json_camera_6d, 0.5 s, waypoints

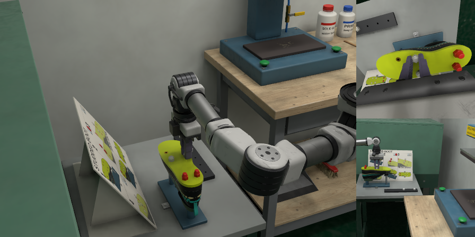R 25 101 1306, 3 86 52, 37 47 -80, 15. Base. Camera 1717, -3 -86 -51
{"arm": {"position": [0.025, 0.101, 1.306], "rotation": [0.928, -0.218, 0.304, 0.372, 0.471, -0.800], "gripper": 0.015}, "base": [0.000, 0.000, 0.000]}

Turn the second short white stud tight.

{"arm": {"position": [0.025, 0.103, 1.306], "rotation": [0.929, 0.164, -0.331, -0.368, 0.493, -0.789], "gripper": 0.000}, "base": [0.000, 0.000, 0.000]}
